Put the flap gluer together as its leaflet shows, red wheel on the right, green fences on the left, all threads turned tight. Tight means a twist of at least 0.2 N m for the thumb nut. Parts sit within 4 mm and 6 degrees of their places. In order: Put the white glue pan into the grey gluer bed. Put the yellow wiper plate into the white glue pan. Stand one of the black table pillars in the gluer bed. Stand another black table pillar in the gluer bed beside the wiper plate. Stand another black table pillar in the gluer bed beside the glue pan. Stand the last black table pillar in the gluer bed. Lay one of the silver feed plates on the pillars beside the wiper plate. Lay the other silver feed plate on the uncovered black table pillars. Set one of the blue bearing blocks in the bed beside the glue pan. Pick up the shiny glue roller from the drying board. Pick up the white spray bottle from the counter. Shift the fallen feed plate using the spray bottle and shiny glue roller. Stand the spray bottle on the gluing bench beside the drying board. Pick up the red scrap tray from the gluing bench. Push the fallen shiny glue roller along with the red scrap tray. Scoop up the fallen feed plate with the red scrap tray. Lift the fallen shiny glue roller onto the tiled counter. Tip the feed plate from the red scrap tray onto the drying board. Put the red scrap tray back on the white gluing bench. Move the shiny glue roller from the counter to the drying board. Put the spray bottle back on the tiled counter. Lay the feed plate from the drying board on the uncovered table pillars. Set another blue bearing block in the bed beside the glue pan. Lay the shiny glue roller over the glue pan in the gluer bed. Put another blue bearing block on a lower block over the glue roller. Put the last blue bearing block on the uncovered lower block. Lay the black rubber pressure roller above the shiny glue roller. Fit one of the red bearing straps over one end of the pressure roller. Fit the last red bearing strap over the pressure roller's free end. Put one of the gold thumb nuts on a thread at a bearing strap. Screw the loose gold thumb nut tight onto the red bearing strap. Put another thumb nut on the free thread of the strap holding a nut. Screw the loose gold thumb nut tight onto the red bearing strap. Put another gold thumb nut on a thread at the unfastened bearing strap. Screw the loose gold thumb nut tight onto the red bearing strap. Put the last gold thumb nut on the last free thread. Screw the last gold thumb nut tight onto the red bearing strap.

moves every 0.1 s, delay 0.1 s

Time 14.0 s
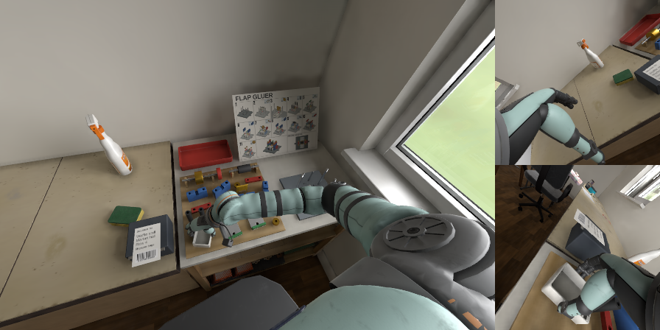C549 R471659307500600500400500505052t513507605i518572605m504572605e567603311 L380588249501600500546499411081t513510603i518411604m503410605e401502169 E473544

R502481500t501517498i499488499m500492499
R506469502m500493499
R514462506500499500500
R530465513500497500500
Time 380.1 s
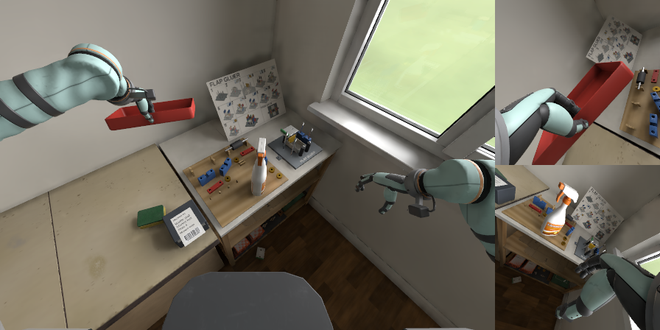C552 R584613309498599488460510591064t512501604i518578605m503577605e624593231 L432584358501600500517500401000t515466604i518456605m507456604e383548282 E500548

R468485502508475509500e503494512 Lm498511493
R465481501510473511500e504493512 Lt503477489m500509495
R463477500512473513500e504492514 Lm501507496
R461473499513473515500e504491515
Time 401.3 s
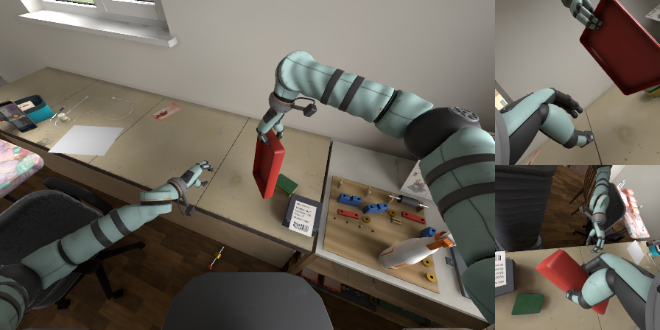C552 R522599349536593508409537479003t511528603i519545605m506542603e583553307 L467636343534583545467555423035t512485604i518437605m504437605e391601255 E500548

R505492497501497496500 L500501499507501507500
hold
Rt507528487m499489493
L501498499
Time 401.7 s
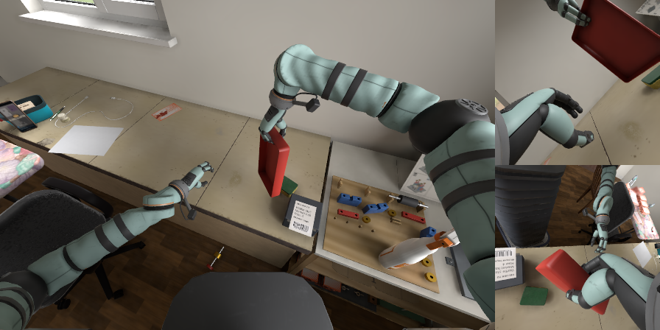C552 R524596349540591511412542477003t511528603i519545605m506542603e583550307 L466637343528581551462559429035t512485604i518437605m504437605e393604253 E500548

R500498498
Ri498489496m500491495 B498502503
Rm501492496 B494509509
B487519518
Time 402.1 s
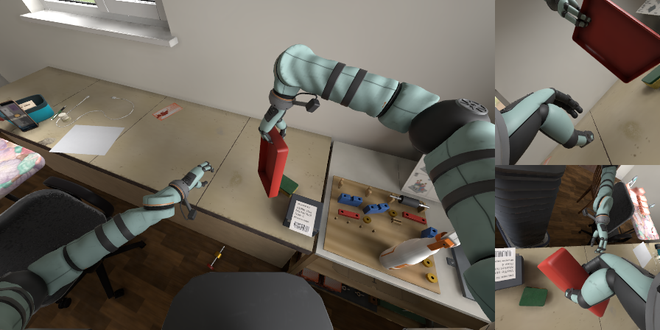C552 R524597348540591511412542477003t514528603i518545605m505542602e583550306 L466637343528581551462558428035t512485604i518437605m504437605e393604253 E500548

R495497496500500499500i499489495m498488492 B480528528
R492496495 B473536536
B468543543
Rm500491495 B465547548
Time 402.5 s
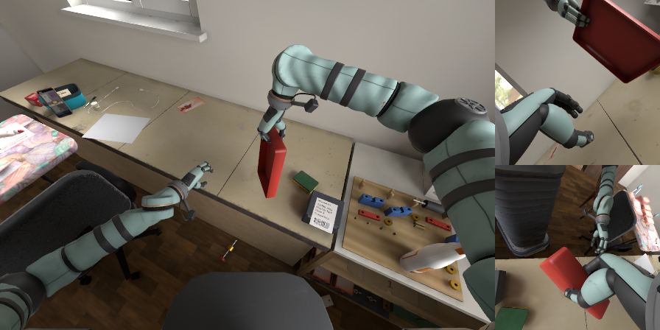C552 R523597347541591511412542476002t514528603i516543603m504542602e586550306 L466637342528581551462558428035t512485604i518437605m504437605e395604255 E500548

Ri501491497m500492496 B463549550
B462550551
B463550550
Rt501528487i500492497m498488492 B466546547
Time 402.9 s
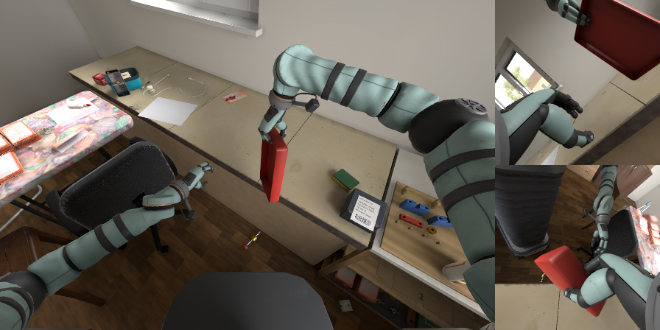C552 R524597348541591511412542476003t515528603i518543604m507542602e588550307 L467636343528581551462558428035t512485604i518437605m504437605e397604256 E500548

B469541542
R504499500 B474535535
Rm500491495 B480527527
B487518518
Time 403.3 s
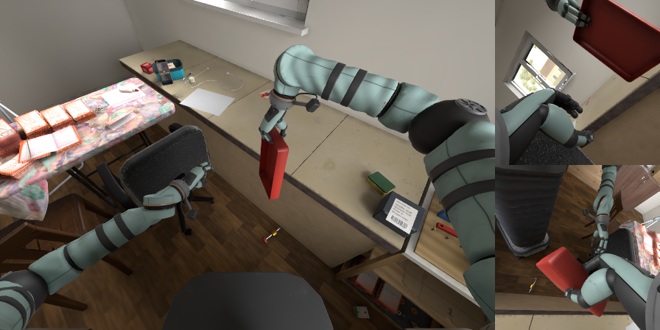C552 R525596349541590511413543477002t514528603i518544604m504542602e587550308 L468636344528581551462559429035t512485604i518437605m504437605e397604256 E500548

Ri499493497m501493496 B494508508
Rm502495498
hold
Ri499493498m500489494
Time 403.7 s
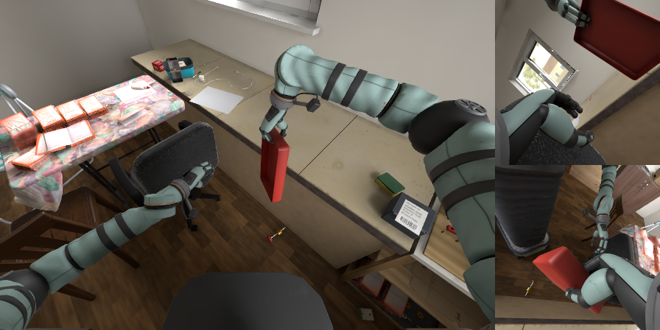C552 R525597349541591511412542477002t513529603i519544604m504543602e583550307 L467637344528581551462558428035t512485604i518437605m504437605e394604254 E500548

Rm501491495
hold
Ri498490497m502493497
hold
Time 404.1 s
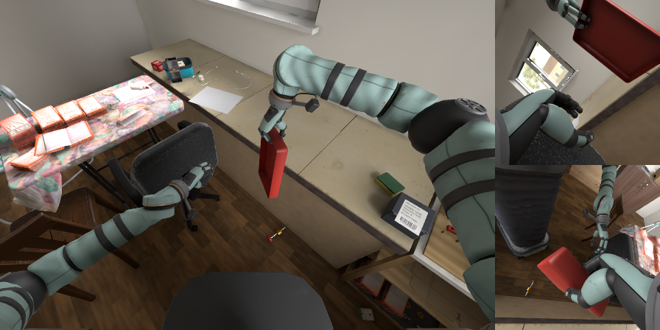C552 R524596348541591511412542477003t513528603i519546605m502543602e583550307 L467636343528581551462559429035t512485604i518437605m504437605e393604253 E500548

hold
Rt502527488i499488495m500489494
hold
R500500498 L500500498
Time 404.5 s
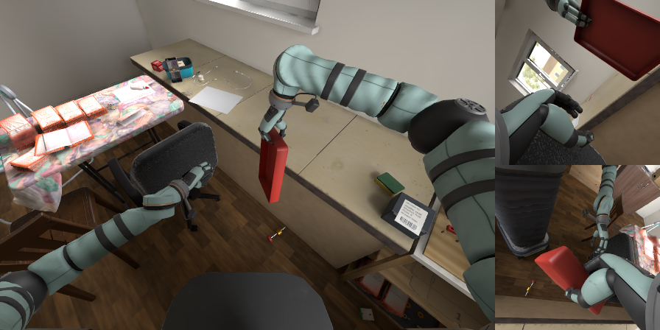C552 R524597348541591511412542476003t514528603i518545605m504543603e583550307 L466637343528581551462558428035t512485604i518437605m504437605e393604253 E500548

R500504498i499492497m500490495e499506502 L500504498e503509499
R500509499e500511503 L500509499e503516498
R501513500e501516504 L500514500e503520499
R501516500m499488492e501519505 L501517500500500500500e503523499
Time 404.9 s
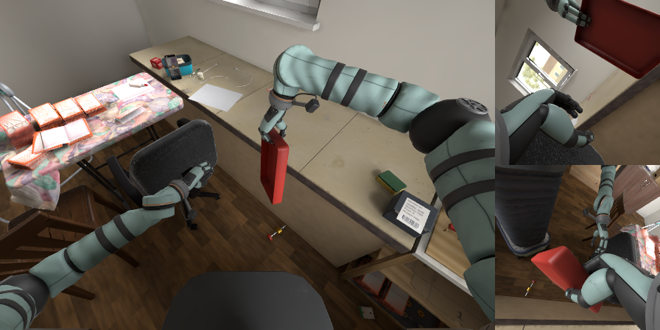C553 R524597347541591511412542477003t514528603i519544604m506543603e583549307 L466637342528581551462558428035t512485604i518437605m504437605e394604251 E500548

R500520499499500500500e502522505 L501520499e503526498
R500523499e502524506 L500523499500500500500e504528498
R500522499m501491495e503523506 L500522499e503527499
R500520499m501492496e503522506 L501520499500500500500e502526500
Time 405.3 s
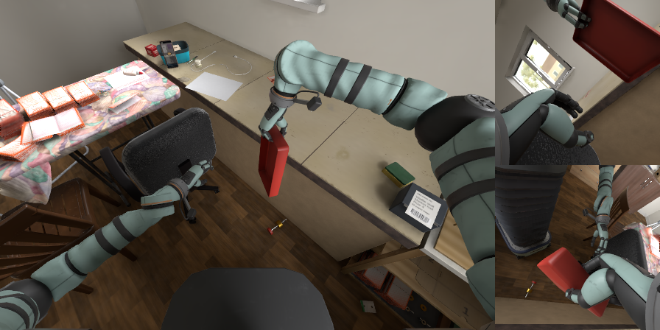C555 R524598343541591510412542476003t513528603i519544604m502542602e584549304 L466638337528582551462558428035t512485604i518437605m504437605e395606245 E500548

R501518498e503522506 L501519499e501525500
R501518498t502528487m502494497e503522506 L500519499e501524500
R500519499e503521507 L500519499e501524500
R500519499e502522507 L501520499e501525501
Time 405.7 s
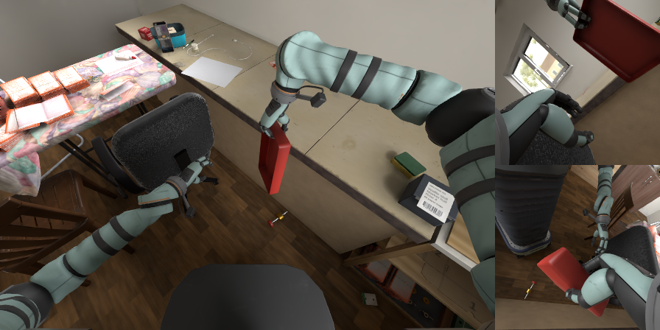C557 R524596338541591510412542476003t512528603i519544604m502543602e586548301 L466636332528582550462558428035t512485604i518437605m504437605e396606239 E500548

R500518499m502492496e503522507 L500519499e500524502
R501518499e503521508 L500518499500500500500e500524501
R501518499499500500500e503522508 L501518499e500525501
R500519499e502523508 L501519499e501525501
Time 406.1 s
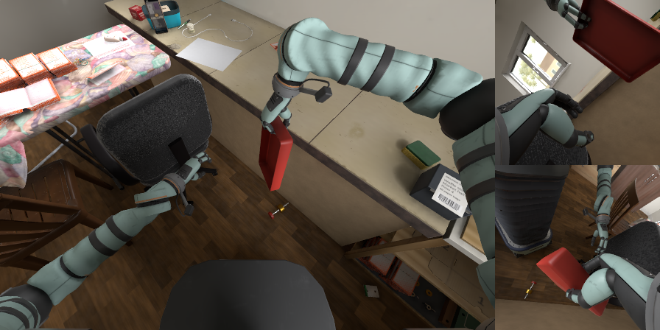C560 R524594332541591510413542476003t512528603i519544604m501543602e588546299 L466634326528582550462557428035t512485604i518437605m504437605e396605232 E500548

R500519499e503522508 L500519499e500524501
R500517499e503521508 L500518499e500524502
R500518499e503522509 L500519499e500525502
R501519499e503523509 L500519499e501526501
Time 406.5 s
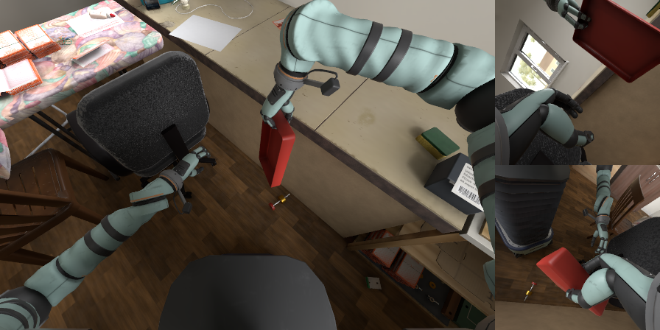C563 R523591325541591509412542476003t512528603i519544604m501543602e590544296 L466631319528582550462557428035t512485604i518437605m504437605e396604226 E500548

R501518499e503522509 L500518499500500500500e500526502
R500517499e503522509 L501517499e500526503
R500519499e503523509 L501519499e501527502
R500519499e503523510 L500519500e501527502
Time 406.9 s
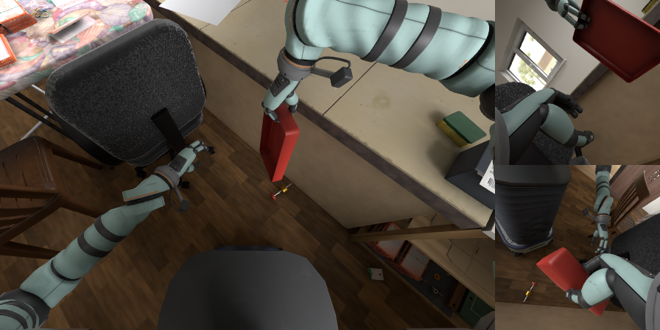C567 R524587318541591509413542476003t512528603i519544604m501543602e591540292 L466627312528582550462557427035t512485604i518437605m504437605e395602218 E500548

R500517499e503523510 L500518500e500527502
R500518499e503524510 L500519499e501527501
R501517499e503522510 L500517499e501526501
R500516498e503521510 L501516499e501526502
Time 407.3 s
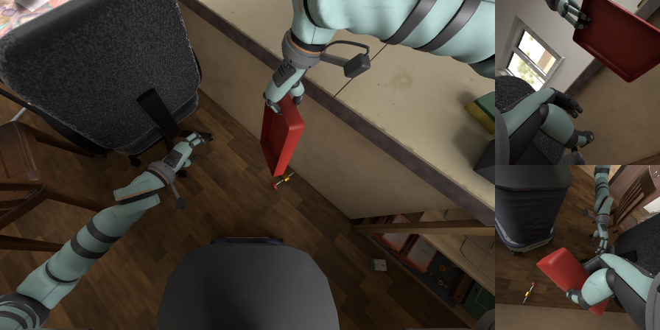C571 R524582310541591509413542476003t512528603i519544604m501543602e593536288 L466622304528582550462557427035t512485604i518437605m504437605e396600210 E500548

R500515498e502521510 L501516499501500500500e501527502
R500513499501500500500i498492497m503491496e503520510 L500514500e501527502
R500509499e502517510 L500510500e500525503
R500504498e501510506 L500505499501500500500e501518502
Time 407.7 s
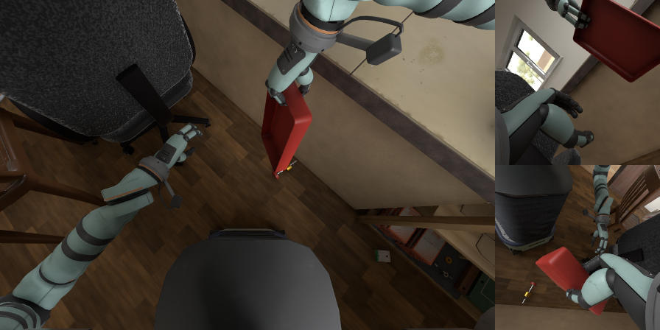C575 R523574302541591510412542476003t513528603i518544604m504543602e595530285 L466614296528582550462558428035t512485604i518437605m504437605e396597202 E500548

Ri499491497m499489494 L500500499e503509500
R500497498 L501497499501500500500e503502500
R501499498500500500500 Le502500501
hold
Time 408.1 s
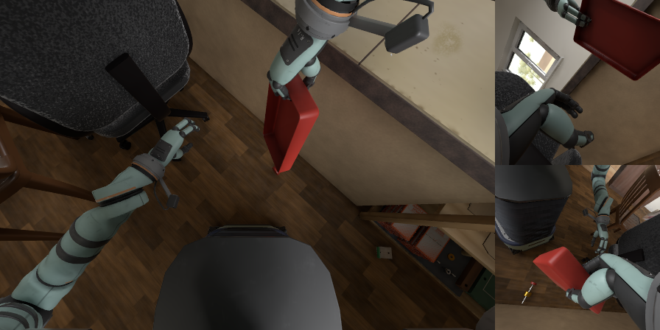C577 R523570299541591511413542476003t512528603i518545605m505543603e595527284 L466610294528581552462559429035t512485604i518437605m504437605e396598200 E500548

hold
hold
L500500499 E490494
E466481
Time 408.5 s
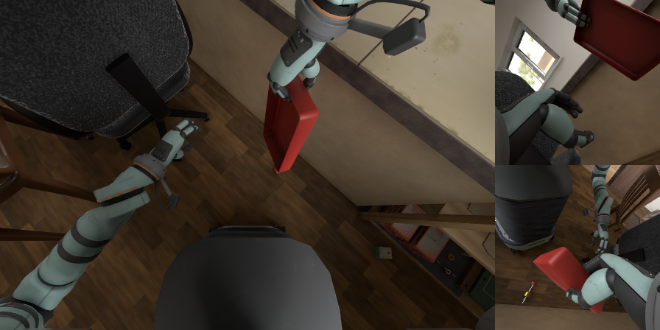C577 R523571300541591511413542476003t512528603i518545605m505543602e595528284 L466611294528581551462558428035t512485604i518437605m504437605e397598200 E500548

E438466
R500499499 E422458
E427460
E451473
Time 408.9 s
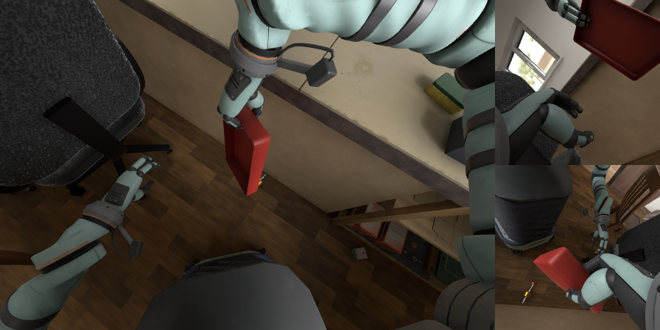C567 R507573300537591519420542457003t512528603i518545605m505543602e580530301 L452613282516581556479558422035t512485604i518437605m504437605e405600174 E485540

hold
hold
hold
Rt504527488i498490496
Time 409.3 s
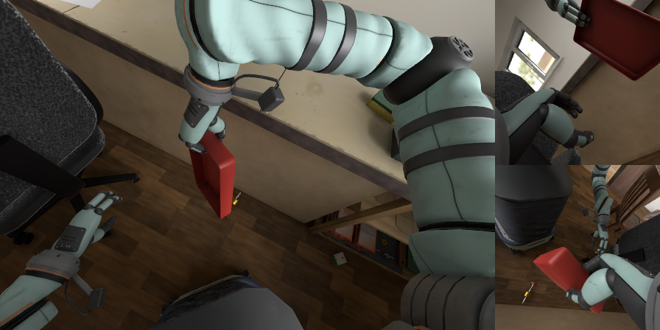C561 R499574299535591523425542448003t512528603i518545605m505543602e571531308 L447614275509581558487558420035t512485604i518437605m504437605e412601163 E478536

hold
hold
R500503499501500500500 L500502499
R499508499 L500506499499501500500
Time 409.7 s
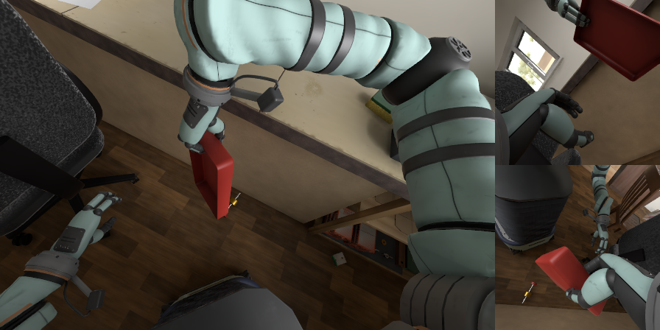C561 R499575299535591524425542449003t513528603i517544604m505543602e571531308 L446615275509581558488558420035t512485604i518437605m504437605e412601163 E478536

R498514499501501499500 L500509499
R497520498501501498500 L500512498499502500500
R495526498502501497500 L500515498498503501500
R495531498502501497500 L500517499497503501500
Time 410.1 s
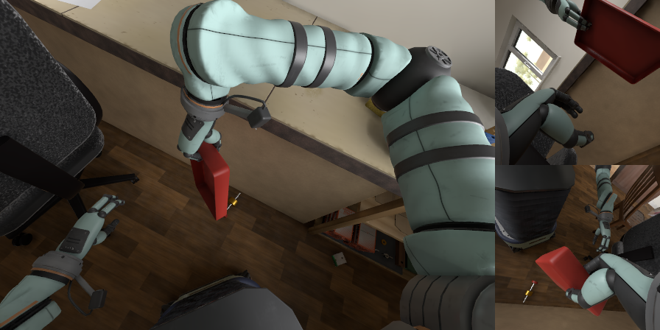C561 R497583298537589525426545450003t513528603i516544604m505543602e570535308 L446620274511582556485557419035t512485604i518437605m504437605e411600162 E478536

R495534498502501497500 L500520498497503500500
R494535498503501497500 L500523498497504501500
R494536497503502497500 L500525498497504501500
R495537497502502497500 L500526498497504501500
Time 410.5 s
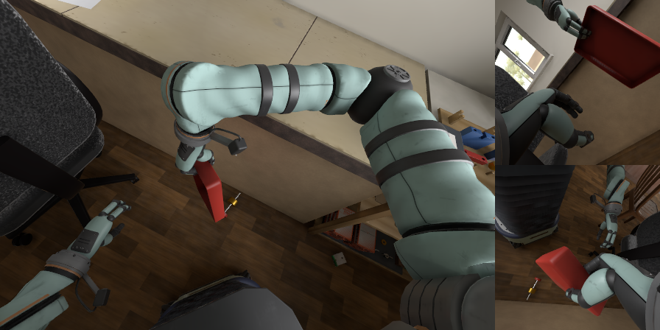C561 R495599298543586527428551453003t513528603i516544604m505543602e564543309 L446630274513585552480553418035t512485604i518437605m504437605e409599164 E478536

R495536498502501497500 L500527498497504501500
R494536498503501497500 L500527498496504501500
R494536497503501497500 L500526498496505501500
R494536497503501497500 L500526498497505501500
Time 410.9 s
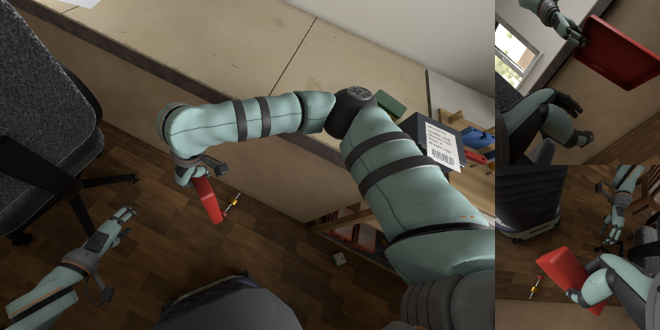C561 R492616297548583529430556457003t513528603i516544604m505543602e558553307 L446643273515587546474548416035t512485604i518437605m504437605e406599167 E478536

R495536498502501497500 L501527498497505502500
R496536499502501497500 L503527498496505502500
R498536499503500497500t503528487i500490496m499489493 L504526499496505501500
R501536500503498497500 L504525500497505501500
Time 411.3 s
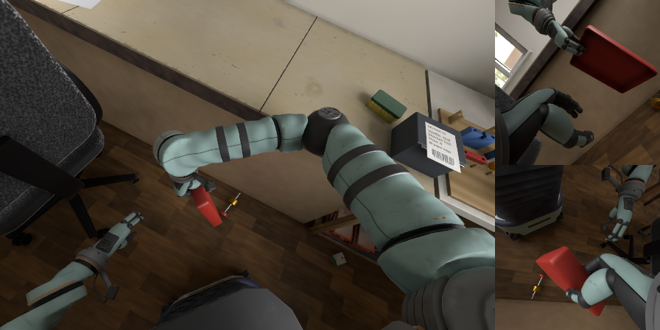C561 R490633297553579531432562460003t513528603i516544604m505543602e552564304 L447656272516590541467544416035t512485604i518437605m504437605e404599172 E478536

R504536502502497498500 L505525500497505502500
R507535503502497498500 L507526500496505502500
R510534504502496498500 L509525500496506502500
R513533506502494498500 L510524501497506502500
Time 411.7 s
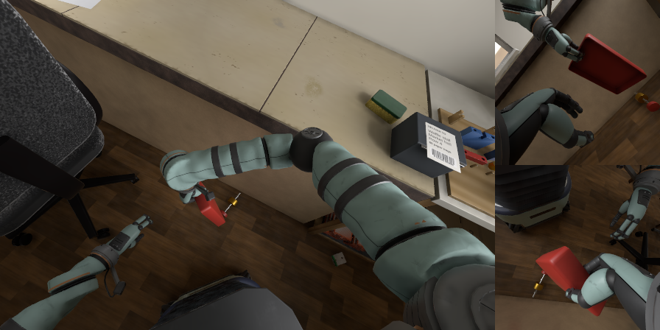C561 R492650298555575536437566459002t513528603i516544604m505543602e549573300 L449668272517592535459539417035t512485604i518437605m504437605e404600180 E478536

R517532507502493499500 L511524502497506502500
R520530509502492499500 L512524502496506502500
R522527510502491499500 L514523502496506502500
R524526510501490499500 L514522503497506502500
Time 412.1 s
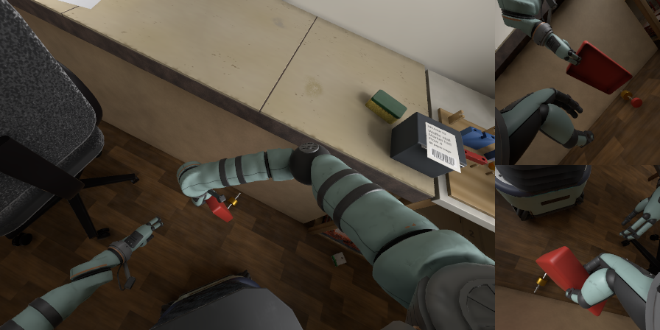C561 R500665302553573544443569454002t513528603i516544604m505543602e552581295 L454680273517594529451533420035t512485604i518437605m504437605e405602190 E478536

R525525510501490500500 L514520503498506502500
R525524510501490500500 L514518503498506502500
R524523510501490499500 L513516502497506501500
R522521510502491500500 L512513502498505501500
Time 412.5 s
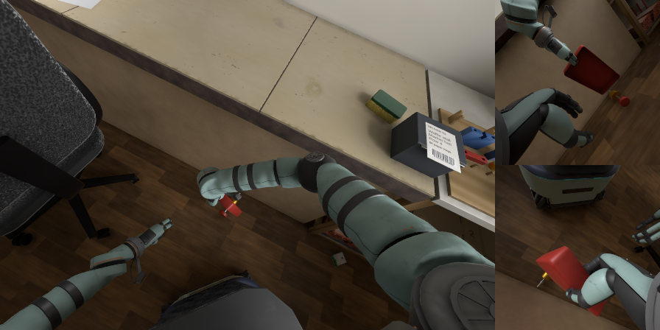C561 R511677308546572552452569447002t513528603i516544604m505543602e558585293 L461690274517596524443529424035t512485604i518437605m504437605e409605200 E478536

R519518508501493500500t502528487m499488492 L510510502498503501500
R515513506501494500500 L509508501498503501500
R511509504501496500500 L507506501499503501500
R507505502501497499500i500490496m500488493 L505504501
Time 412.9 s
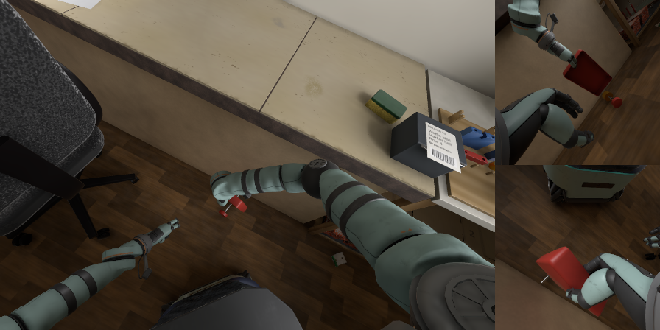C561 R518685311540571558457570443002t512528603i516544604m504543602e562588290 L465695275517596520438527426035t512485604i518437605m504437605e413605208 E478536

R504501500
Rm500489494
Rm501490495
hold
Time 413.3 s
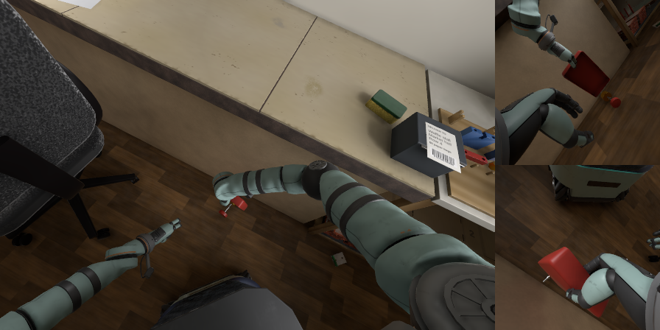C561 R519686312539571559459571443002t512528603i516544604m504543602e562589290 L466696275517597520437526427035t512485604i518437605m504437605e415606209 E478536

hold
Rm502493496
hold
R499498500
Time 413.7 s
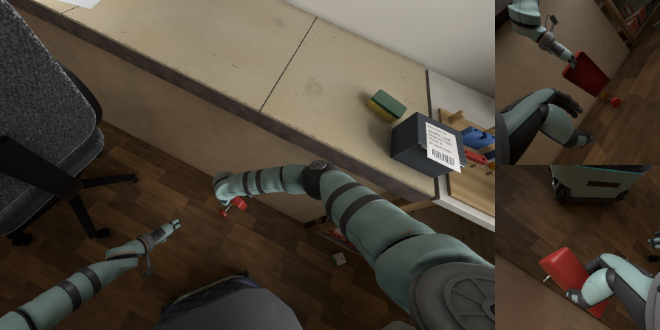C561 R519686312539571559459571443002t512528603i516544604m502543602e562589290 L465696275517597520437526427035t512485604i518437605m504437605e415606209 E478536

Rm502491495
hold
Rt502527487m501490494
Rm499487492
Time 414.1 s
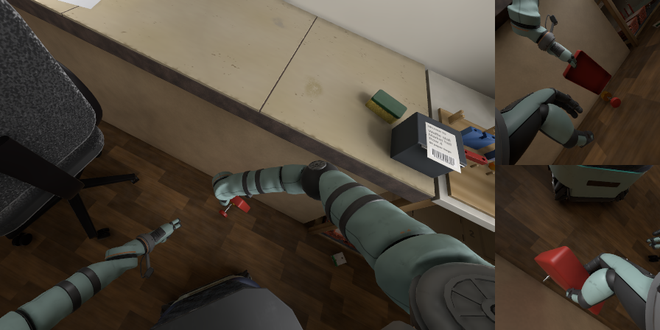C561 R519686312539571559459571443002t512529603i516543604m506544602e562589290 L465696275517597520437526427035t512485604i518437605m504437605e415606209 E478536

R501498500
R502499502501500501500m501490495
R504501504
R506502506502499502500
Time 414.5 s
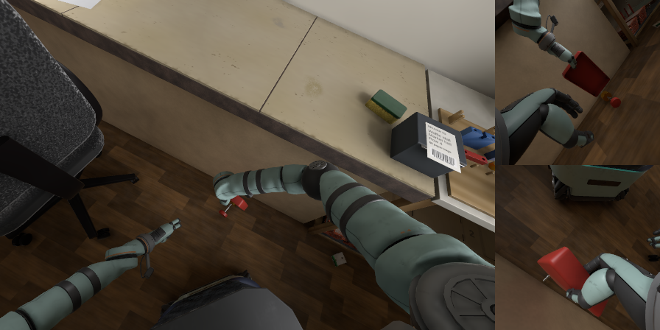C561 R520687313539571559458571443002t512528603i516543604m503543602e562589290 L465696275517597520437526427035t512485604i518437605m504437605e415606209 E478536

R508503508503498502500m501491496
R509504509503498502500
R508504509504499503500m502493497
R508504509504499503500
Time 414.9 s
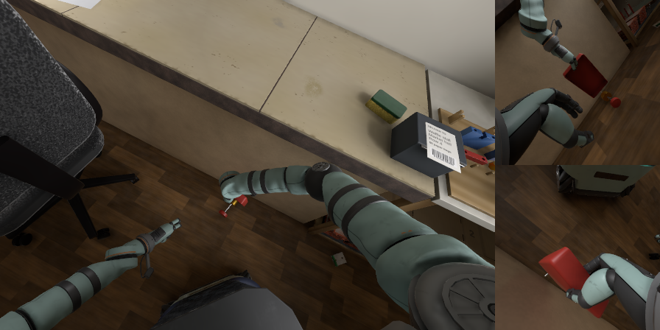C561 R523689317535569563457572445002t512528603i516543604m501543602e564590289 L465696275517597520437526427035t512485604i518437605m504437605e415606209 E478536

R508504508503498502500
R507503506502498502500m502491495
R505501505
R502499502501500500500t502527487m501489494
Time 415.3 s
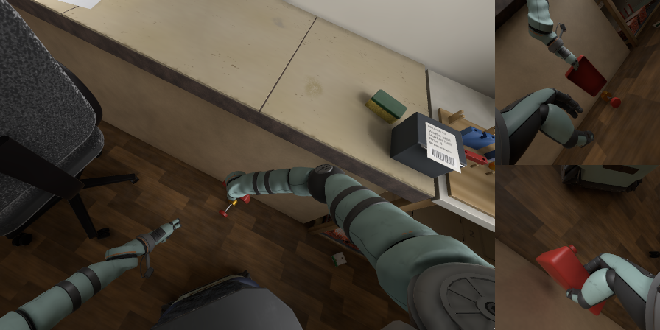C561 R526692321531568566456572447002t512529603i516543604m504544603e566591288 L465696275517597520437526427035t512485604i518437605m504437605e415606209 E478536

R500498500501500500500m499487492
hold
Rm500489494
hold
